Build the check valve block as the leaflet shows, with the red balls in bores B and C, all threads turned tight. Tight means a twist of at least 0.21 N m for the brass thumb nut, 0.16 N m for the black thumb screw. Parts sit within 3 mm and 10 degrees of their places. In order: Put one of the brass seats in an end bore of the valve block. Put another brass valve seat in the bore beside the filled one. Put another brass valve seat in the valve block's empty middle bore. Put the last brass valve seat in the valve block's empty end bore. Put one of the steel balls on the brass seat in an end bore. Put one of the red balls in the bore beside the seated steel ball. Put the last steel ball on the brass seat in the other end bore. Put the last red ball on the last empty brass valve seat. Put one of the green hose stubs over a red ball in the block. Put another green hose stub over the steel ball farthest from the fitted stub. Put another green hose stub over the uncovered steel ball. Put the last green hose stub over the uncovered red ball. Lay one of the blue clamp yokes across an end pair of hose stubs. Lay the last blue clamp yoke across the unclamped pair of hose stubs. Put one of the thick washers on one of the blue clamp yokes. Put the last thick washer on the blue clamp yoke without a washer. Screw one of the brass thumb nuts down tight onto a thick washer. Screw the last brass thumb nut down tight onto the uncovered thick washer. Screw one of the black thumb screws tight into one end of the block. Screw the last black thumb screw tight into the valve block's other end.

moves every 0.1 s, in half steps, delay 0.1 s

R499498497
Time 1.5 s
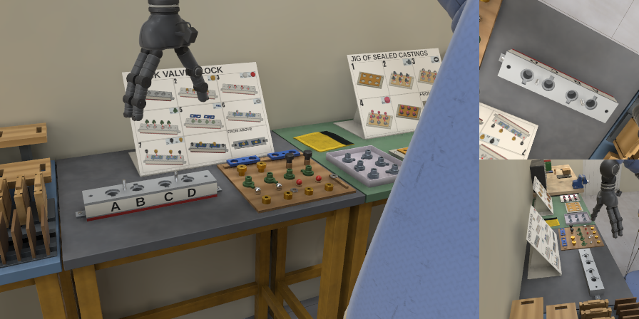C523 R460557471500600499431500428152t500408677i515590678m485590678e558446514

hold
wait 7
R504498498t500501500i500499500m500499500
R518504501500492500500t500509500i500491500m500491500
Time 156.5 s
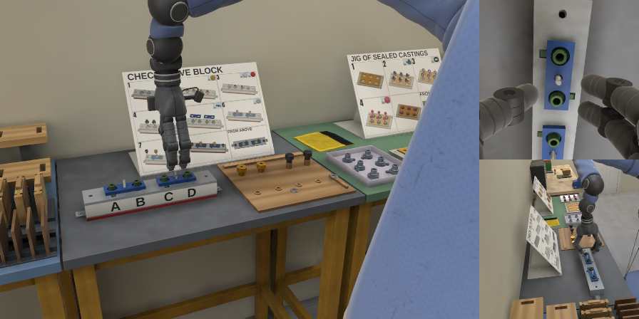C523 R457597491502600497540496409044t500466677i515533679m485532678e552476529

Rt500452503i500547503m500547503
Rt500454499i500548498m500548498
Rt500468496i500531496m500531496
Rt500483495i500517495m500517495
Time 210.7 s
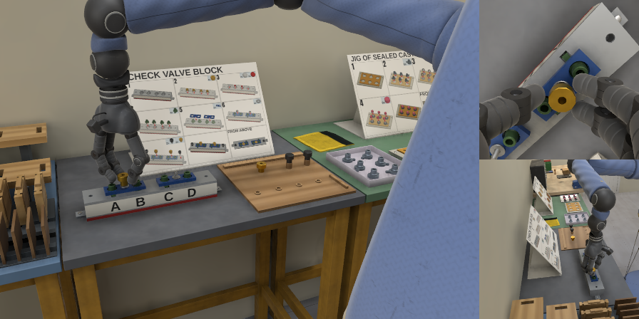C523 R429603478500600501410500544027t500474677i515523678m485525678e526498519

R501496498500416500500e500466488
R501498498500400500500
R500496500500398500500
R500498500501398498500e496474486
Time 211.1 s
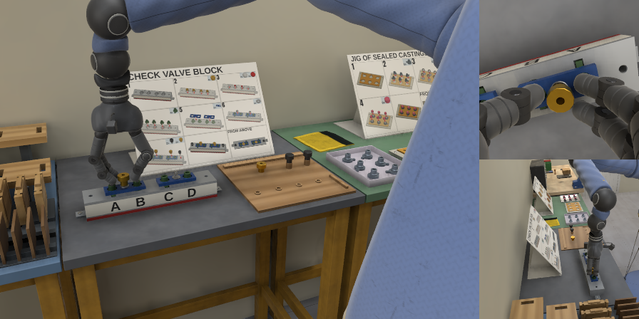C523 R429603478500600501401500484028t500474677i515524678m485525678e527491517

R498496499501398498500
R499496497500398500500e497468482
R500496500500398500500
R500496500501398498500
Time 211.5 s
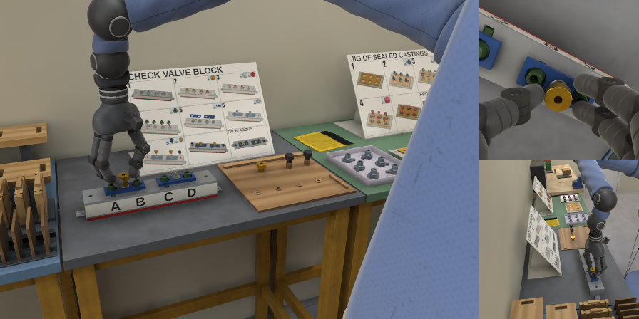C523 R429603479500600500447500415028t500474677i515524678m485525678e527482513

R499498497501398498500e491468476
R498498496500396500500
R498496496500398500500e494464474
R499498497500396500500
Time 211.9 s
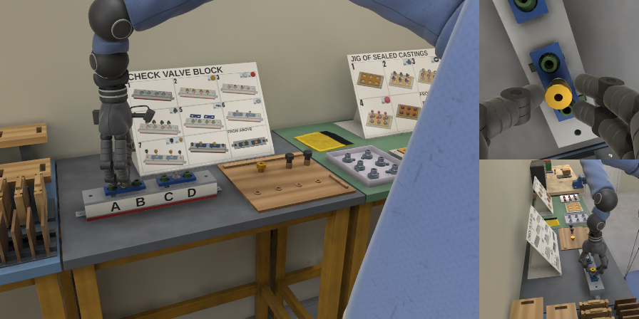C523 R428603479500600500510500400028t500474677i515524678m485525678e526476509

R498496496500394500500
R499498497501394498500e492464466
R499496497501394498500
R499496495500392500500
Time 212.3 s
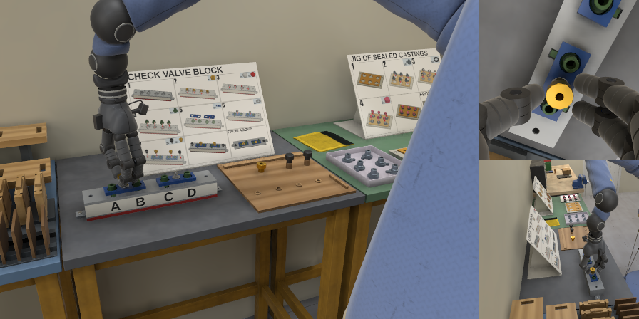C523 R428603478500600500577500436028t500474677i515524678m485525678e525468503

R500496496500392500500e491464463
R499498497500392500500
R500498496500390500500
R500498496500388500500e490468453
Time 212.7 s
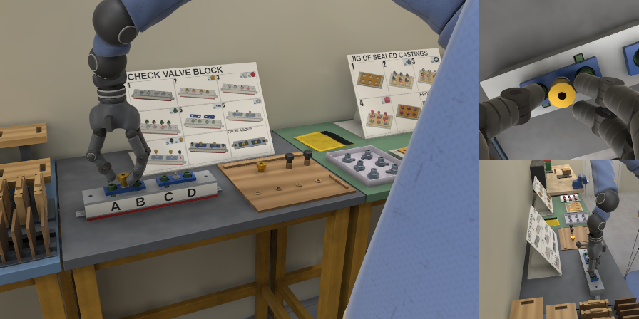C523 R428603478500600500599500510028t500474677i515524678m485525678e523459494

R500496496500388500500
R502496497500388500500
R502496497500388500500
R502498497500388500500e485472445
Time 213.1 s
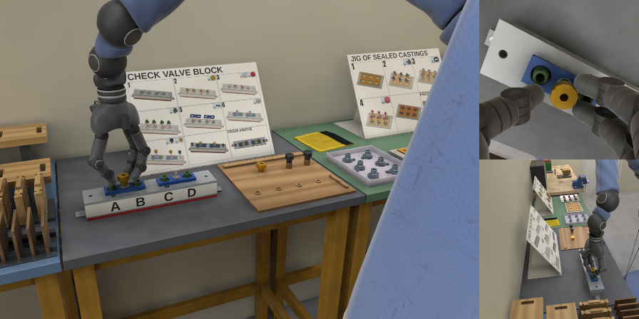C523 R428603478500600500560500580028t500474677i515524678m485525678e522451484

R502498497500392500500
R502496497500398500500e490490469
R503498499500400500500t500506500i500495500m500494500e496502495
R502498501500402500500e497508505
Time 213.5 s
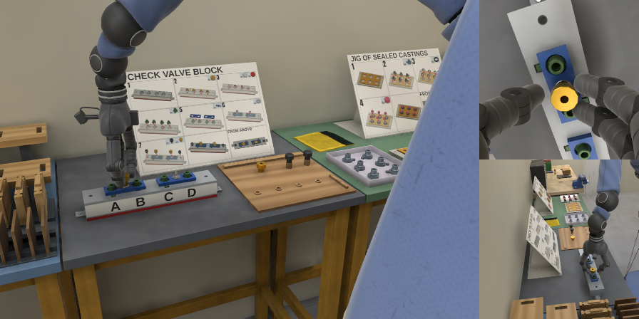C523 R428603477500600500486500599028t500474677i515524678m485525678e520446473

R503496499501412498500t500506500i500495500m500494500e497508505
R502496497501446498500t500506500i500495500m500498500
R500496496500480500500t500502499i500499499m500498499
Rt500505498i500496498m500495498
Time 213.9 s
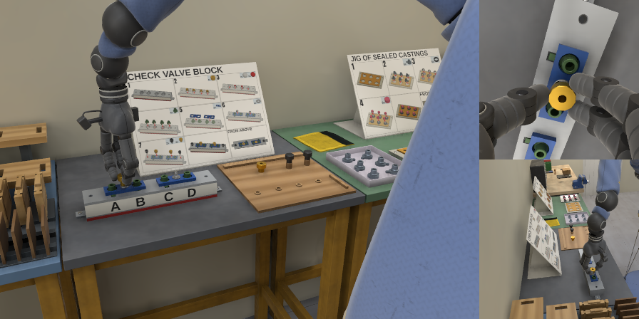C523 R429603478500600500439500579017t500480677i515519679m485520679e520446473

Rt500508496i500494497m500492497
R498498496502510501500t500510496i500492498m500490497
R498498496502548501500t500510496i500492498m500490497
R498496496499588502500t500511496e507536564
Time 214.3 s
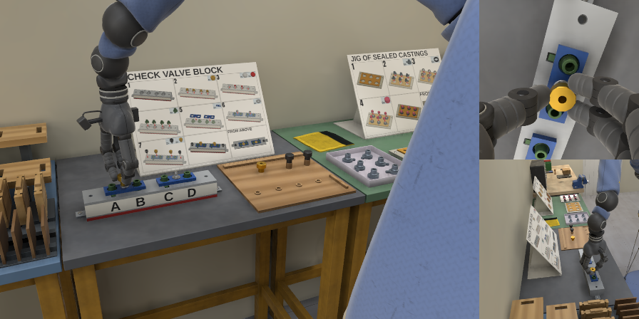C523 R429603478500600501444499583015t500481676i515518678m485519678e520446474

R498498496499608502500m500490496
R498498496500614500500t500510496i500493497
R498498496500616500500
R498498496499616502500
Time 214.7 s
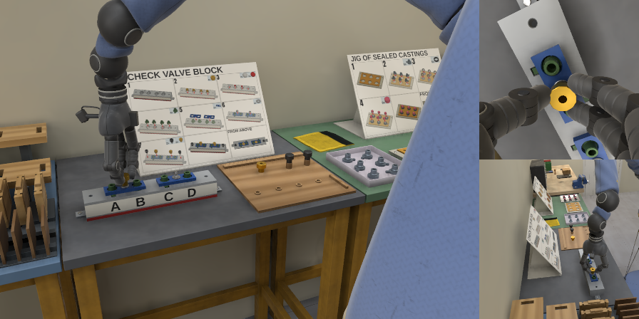C523 R428603478500600500518500598015t500481676i515518678m485519678e522452486

R499496497499612502500
R502496497500610500500
R500498496500610500500
R500498496500610500500e499546534
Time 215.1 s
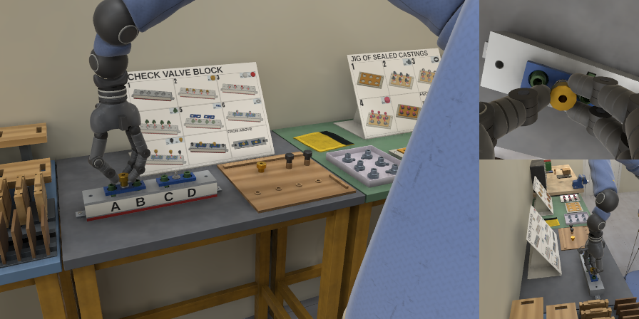C523 R428603478500600500584500554014t500481676i515518678m485519678e524461497

R502498497500608500500
R503498495500608500500
R503498495500606500500
R503498495500606500500e498544527
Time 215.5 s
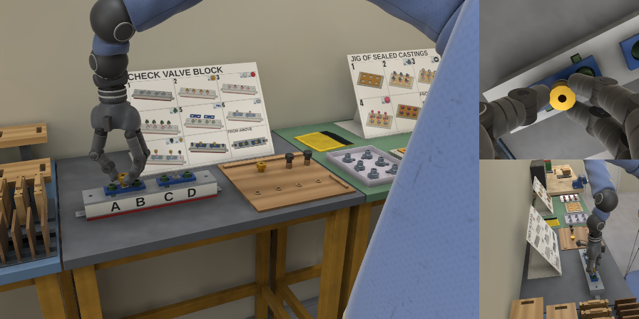C523 R428603479500600501598501478014t500481676i515517677m485518677e525470505

R501496494500604500500
R502498492500604500500
R502498492499604502500m500493498e499544522
R502498492499604502500e500540521
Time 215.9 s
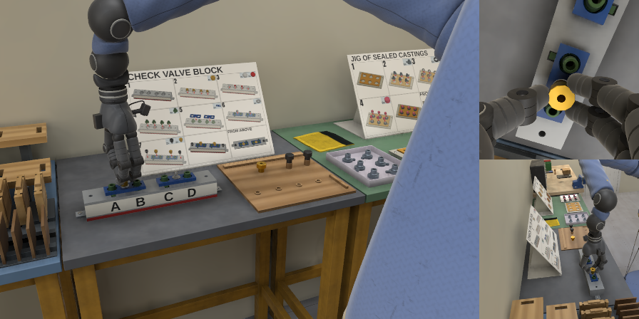C523 R428603479500600501556501417014t500480676i515517677m485517677e526479510

R502498492500604500500e497542517
R502498492498604499500e496544516
R502498492498602499500e498540515
R502498492499604502500e497540514
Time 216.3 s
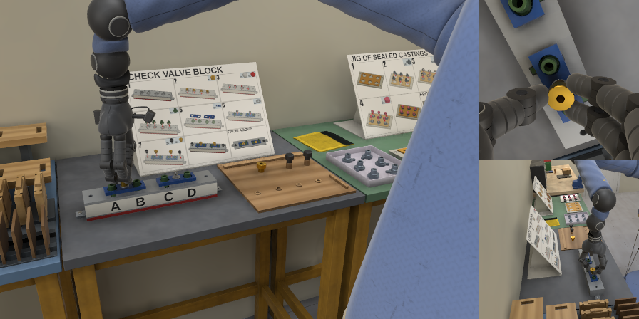C523 R429603479500600500483500401014t500479677i515516677m485517677e526486515

R502498492500604500500e498538512
R502498492500602500500
R501498491500600500500
R501498491499600502500
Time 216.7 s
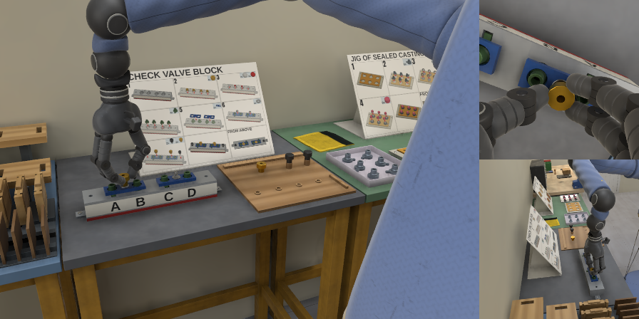C523 R429603479500600501421500439014t500480677i515516677m485517678e527493517

R501498491499600502500e496532507
R501498491500598500500t500509497i500497499m500496499e495528504
R501498491500596500500t500502500i500499500m500499500e494514499
R499498490500592500500t500498500i500501500m500501500e498496496
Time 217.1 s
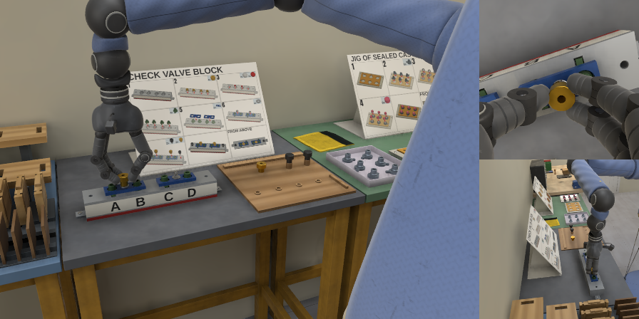C523 R429603479500600501400500507015t500480676i515517677m485518678e526499519

R500498493500568500500t500497500i500502500m500502500e498496496
R500498496500532500500t500496500i500503500m500502500
Rt500496500i500504500m500502499
hold
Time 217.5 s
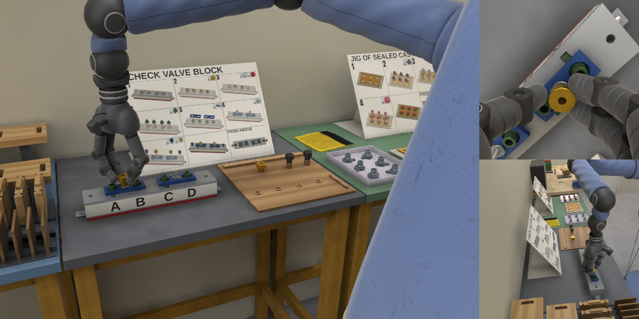C523 R429603478500600501410500545022t500476677i515519677m485522679e526498519

Rt500499500m500501499
R500498496500476500500e500480493
R499498497500436500500
R501496498500410500500i500501500m500501500e500468488
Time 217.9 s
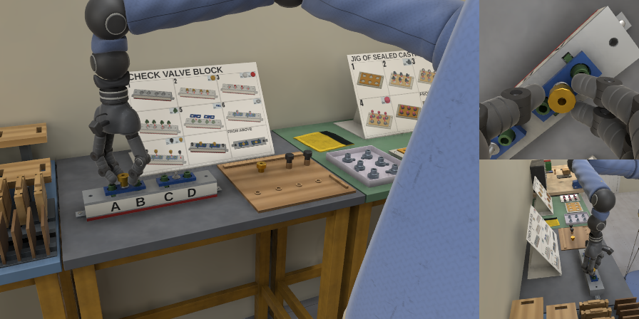C523 R429603478500600500405500533025t500474677i515521677m485523677e526497518

R500498500500400500500i500502500
R500496500500398500500
R500498500501396498500e497468485
R500496500501398498500i500501501
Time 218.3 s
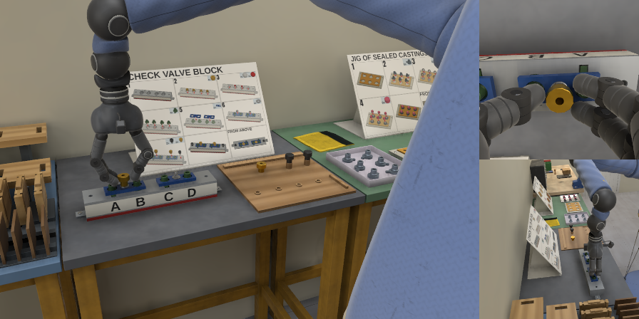C523 R429603478500600500408500461026t500474677i515523677m485524678e527490516

R498496496500398500500
R498496499500396500500m500501501e497468482
R500498500500398500500i500501500
R499496497500398500500e493466475
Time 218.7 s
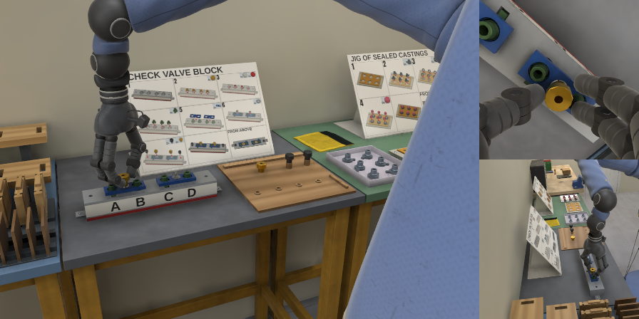C523 R429603479500600500460500408027t500474677i515524678m485524678e526482513

R499498497501398498500
R498496496501398498500
R498498496500396500500e493466473
R498498496500394500500
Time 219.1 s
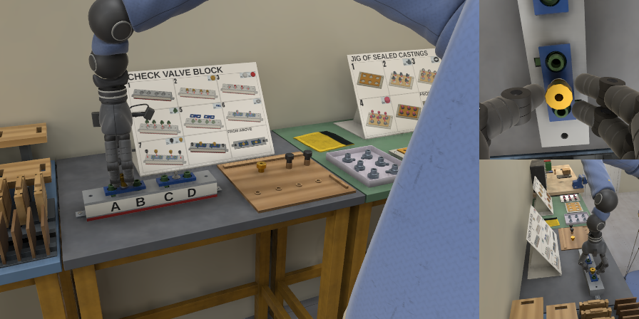C523 R428603478500600500543500410028t500474677i515525678m485525679e525472506

R499496497500394500500
R500496496500394500500e492466466
R499496497500394500500
R500498496500394500500
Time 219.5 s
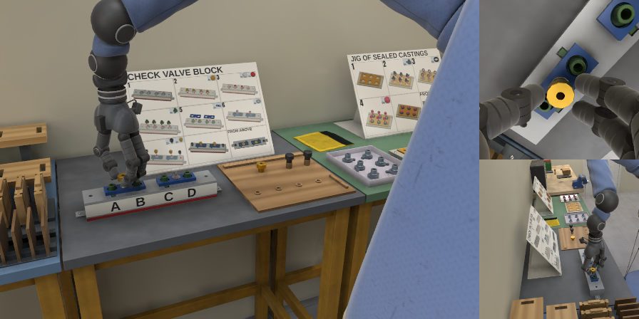C523 R428603478500600500594500466028t500474677i515525678m485525679e524463498

R500498496500390500500e490464457
R500498496500390500500
R500496496502388501500
R502496497500388500500
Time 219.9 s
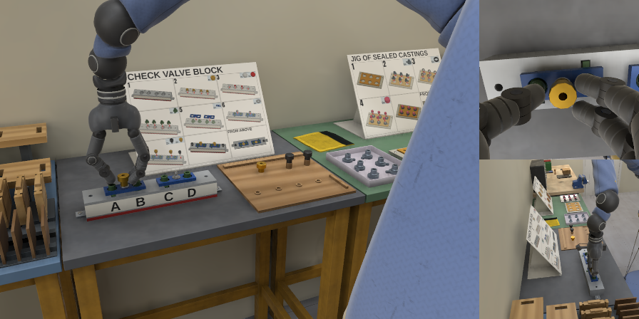C523 R428603478500600500593500536028t500474677i515525678m485525679e523457491

R502496497500388500500e489470447
R502496497500388500500
R502498497500388500500
R501496498501392498500
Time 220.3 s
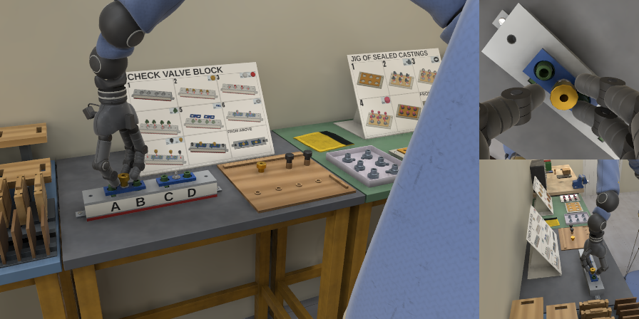C523 R428603477500600500527500596028t500474677i515525678m485525679e521448477

R501498498501398498500t500502500i500498500m500497500e489494475
R501498498500402500500t500506500i500490500m500494500e496502500
R503498499500402500500i500495500e499506509
R503496499500420500500t500506500i500495500m500494500e497506505
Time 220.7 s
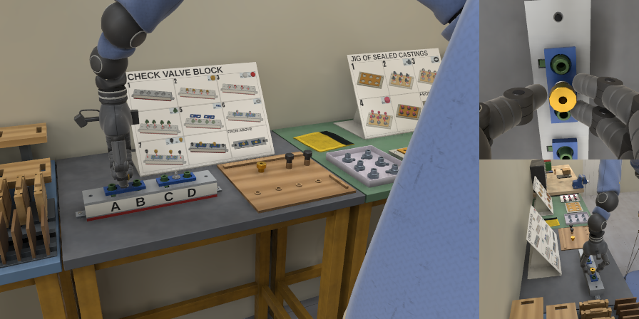C523 R429603478500600500463500593021t500478677i515520678m485522679e520446473

R502496497500458500500t500502499m500498499
Rt500506497i500495498m500495498
Rt500510496i500492497m500492497
Rt500511495i500491496m500490496
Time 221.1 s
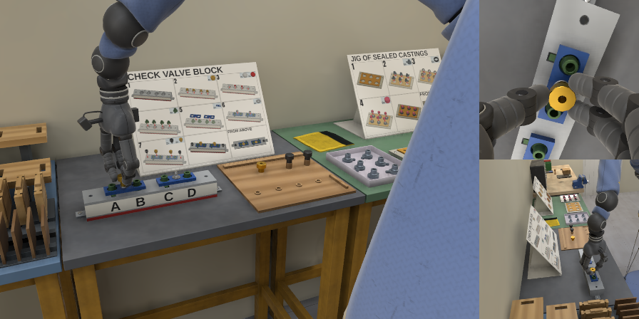C523 R429603478500600500439500579016t500480676i515518678m485520678e520446473

R498496496500520500500t500511496i500491497
R499498495500562500500e509544569
R497498494500594500500e520584627
R498498496499608502500m500489496e521608641
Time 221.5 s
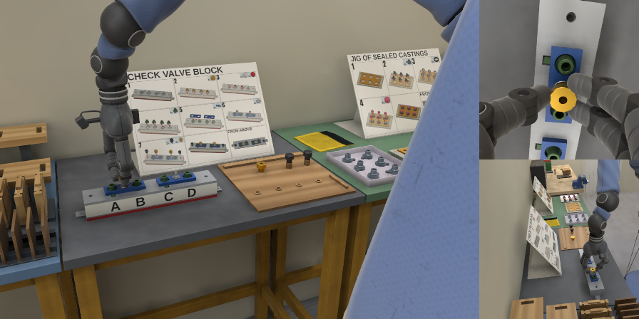C523 R429603478500600501464499593014t500482676i515517678m485520678e521448479

R499496497499610502500e511594601
R499496497500610500500
R499498495500608500500
R500498496500610500500
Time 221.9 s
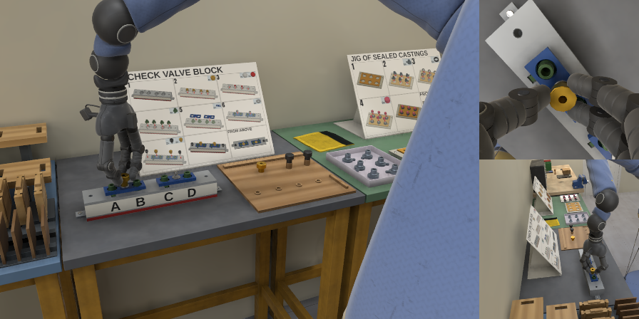C523 R428603478499600500541500591014t500481676i515517678m485519678e525466501

R500498496500608500500
R502498497500606500500
R502498497500600500500e497540521
R503498495500594500500e497530514
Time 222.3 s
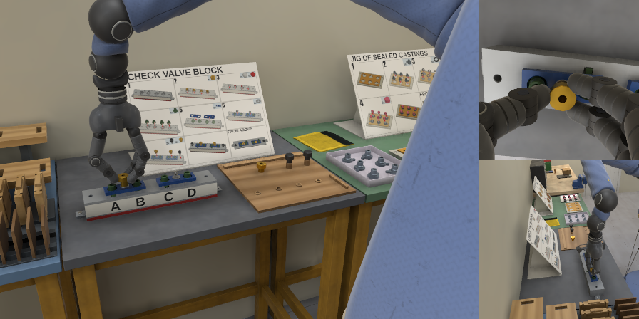C523 R428603479499600501596500527014t500481676i515517678m485518678e526477509

R501498494500590500500e497524510
R501498494500594500500
R501498494499600502500e497538517
R503498495499602502500m500492497
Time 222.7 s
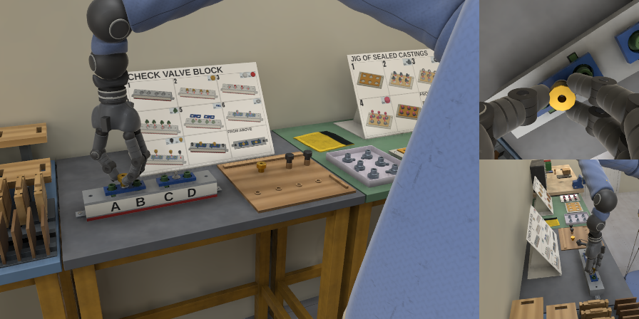C523 R428603479500600501595501468014t500481676i515517678m485518678e526480511

R502498492498602499500
R501498494498596499500e495518504
R501498494500584500500e497490494
R501498491502574501500e496478486
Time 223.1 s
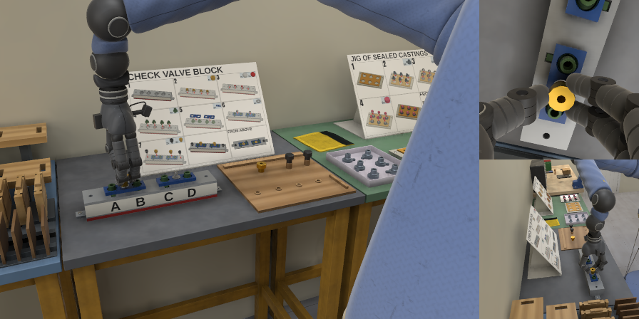C523 R428603479500600500551500414014t500480676i515516677m485517677e526486514

R501498494500572500500e497494494
R501498494499572502500
R501498494499572502500e500510504
R501498494499572502500e498498496
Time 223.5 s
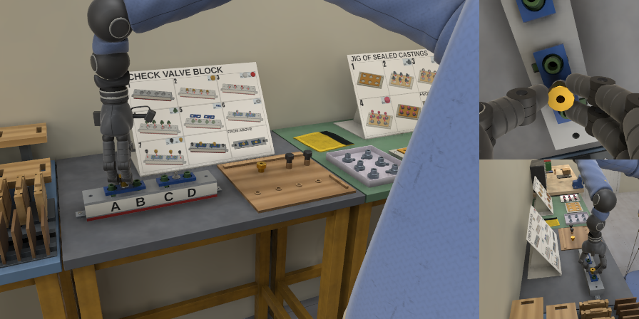C523 R429603479500600501500501400014t500479677i515515677m485517677e526484514

R500498493500572500500
R500498493500572500500e496512502
R501498494499572502500t500513495i500495498m500494498e499514506
R501498494499572502500e498500499
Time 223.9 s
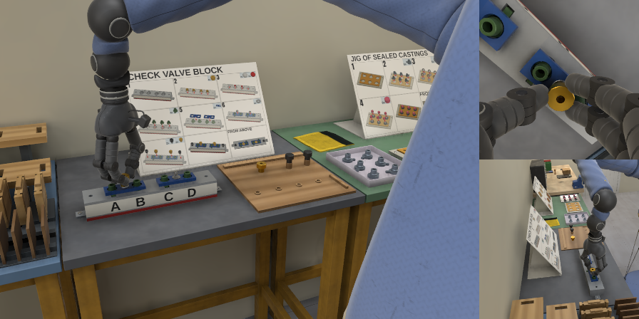C523 R429603479500600501450501414014t500479677i515515677m485517677e526484514

R501498494497574501500e498496496
R500498493500574500500
R500498493500572500500e497504498
R500498493499560502500e499494495
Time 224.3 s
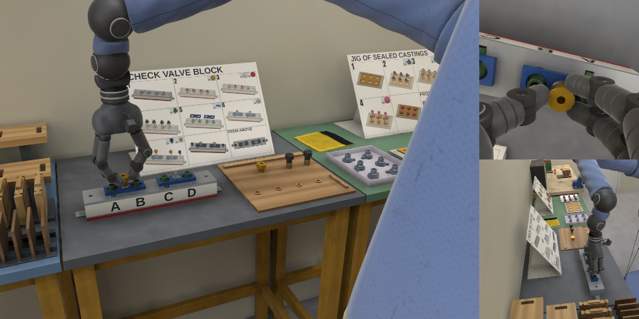C523 R429603479500600501413501451014t500479676i515515677m485518678e526484514

R499498497500498500500e497506501
Ri500497499m500490497e497516505
R498498499
hold
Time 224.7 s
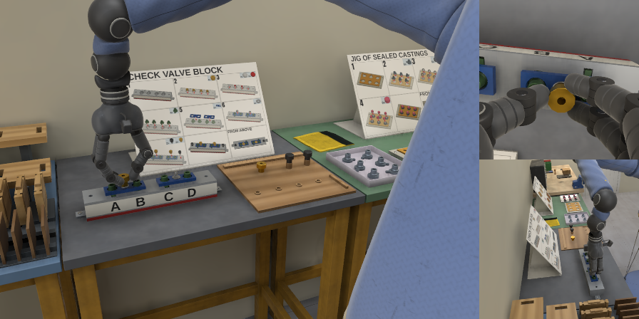C523 R429603478500600501410500456015t500480676i515515677m485519678e526484514

hold
R498498499500508500500
R497498498500518500500t500519492i500492497m500486495
R497498498502522501500t500522490i500490496m500483494e495494493
R497498498502524501500e495480485
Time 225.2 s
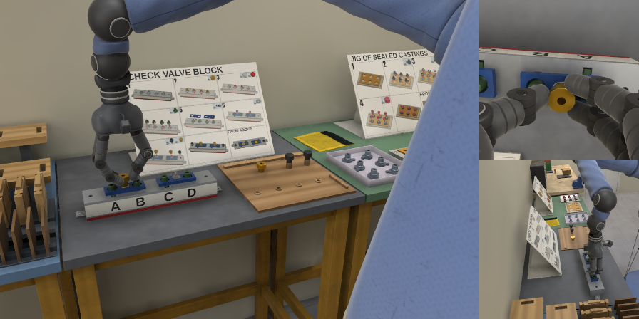C523 R429603478500600500407500464014t500480676i515514677m485519678e526484513

R497498498500524500500
R497498498500524500500t500522490
R497498501500524500500e497508501
R497496501500524500500i500494497m500482493
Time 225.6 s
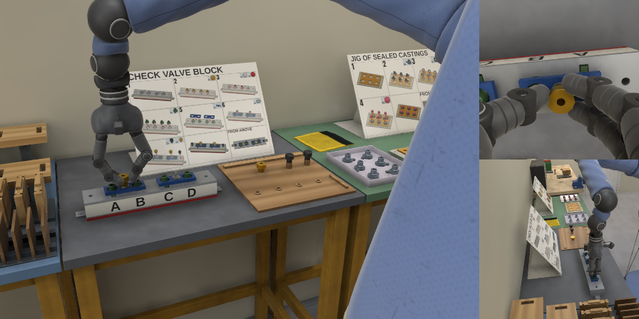C523 R429604478501600501403501478013t500480676i515512676m485520678e526483513

R497496501502524501500
R499498502502524501500
R499496502500518500500i500496499m500480493
R499496502500514500500
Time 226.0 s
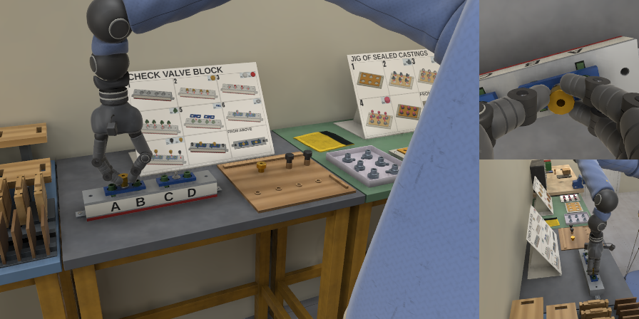C523 R429604478500600501400500494012t500481676i515510675m485521678e526484513

R499498502500510500500
R499498502500510500500
R498498503500510500500
R498498503500510500500i500498499m500478492
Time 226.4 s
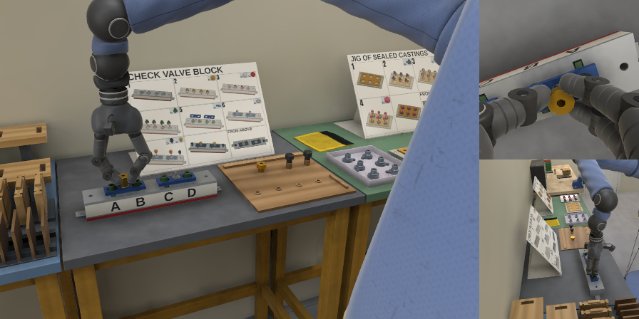C523 R429603478500600500400500502012t500481676i515510676m485521678e526485514

R499498502502510501500e498498496
R499498502502510501500
R499496502500510500500e497490494
R498498503500510500500e495492493
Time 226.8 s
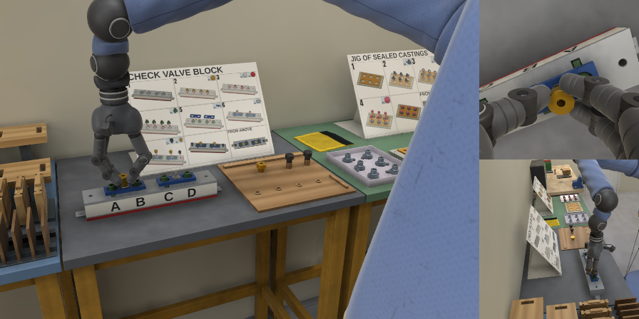C523 R429604478500600501400500508012t500481676i515509676m485521678e526485514

R498498503500508500500e496488491
R501496503500508500500e497494494
R501498503500510500500e497502498
R498498503500510500500
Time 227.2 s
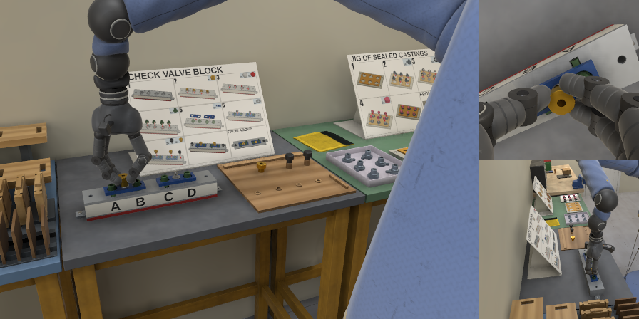C523 R429603477500600500401500513012t500481676i515509676m485521679e526482512

R498496503500510500500
R499496502502510501500
R501498503502510501500
R501498503501510498500i500499500m500477491
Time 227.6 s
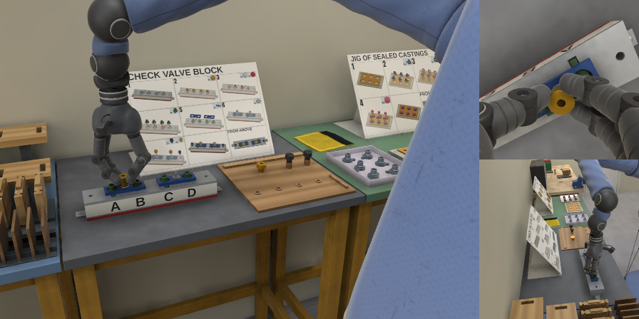C523 R429603477500600500402500519012t500481676i515509676m485521679e526482512

R500498504501510498500
R498498503500510500500
R501496503500510500500
R501498503500510500500t500520491i500501500
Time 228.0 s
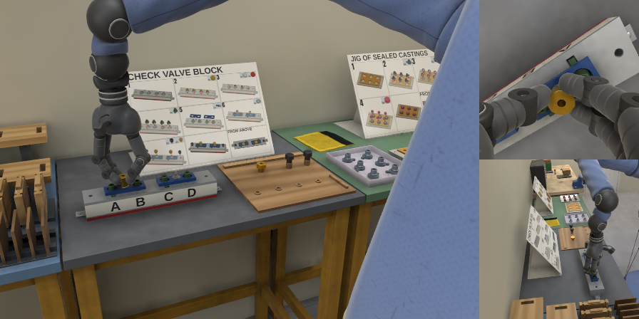C523 R429604477500600501403500525011t500481676i515509676m485521679e526483513

R501498503500510500500
R501498503500510500500
R501498503502510501500
R501498503503510499500
